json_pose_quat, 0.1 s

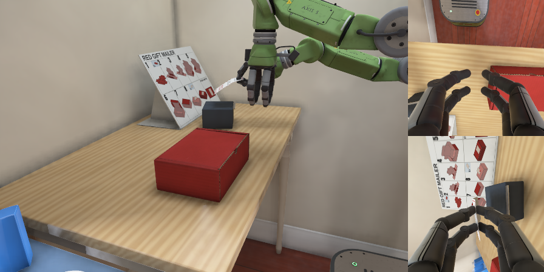R 600 -108 177, 92 8 -39, -39 -2 -92, 0, tips 18 -6 146, 18 5 146, -18 8 147, -18 -3 144. L 480 116 157, 3 1 -100, -1 100 1, 19, tips 18 18 146, 18 -17 146, -18 -18 146, -18 18 146. Base. Camera 306 923 357, 37 -86 -35, -92 -38 -3
{"right": {"position": [0.600, -0.108, 0.177], "rotation": [0.409, -0.610, 0.567, -0.372], "gripper": 0.000, "thumb": [0.018, -0.006, 0.146], "index": [0.018, 0.005, 0.146], "middle": [-0.018, 0.008, 0.147], "ring": [-0.018, -0.003, 0.144]}, "left": {"position": [0.480, 0.116, 0.157], "rotation": [0.016, -0.006, 1.000, 0.005], "gripper": 0.019, "thumb": [0.018, 0.018, 0.146], "index": [0.018, -0.017, 0.146], "middle": [-0.018, -0.018, 0.146], "ring": [-0.018, 0.018, 0.146]}, "base": [0.000, 0.000, 0.000]}

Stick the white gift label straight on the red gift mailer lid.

{"right": {"position": [0.601, -0.104, 0.177], "rotation": [0.407, -0.611, 0.567, -0.373], "thumb": [0.018, 0.009, 0.138], "index": [0.018, -0.019, 0.133], "middle": [-0.018, -0.018, 0.131], "ring": [-0.018, 0.011, 0.139]}, "left": {"position": [0.481, 0.120, 0.156], "rotation": [0.016, -0.007, 1.000, 0.003], "thumb": [0.018, 0.018, 0.147], "index": [0.018, -0.018, 0.146]}, "base": [0.006, 0.030, 0.000]}
